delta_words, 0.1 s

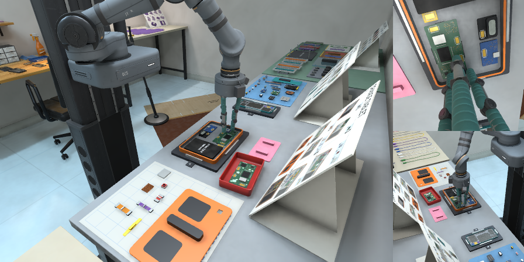R 106 446 760, -1 100 0, -100 -1 6, 28. Base. Camera 488, -1 52 85, 100 2 0

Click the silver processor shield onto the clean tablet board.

R left 19 up 23 near 18 cw 5
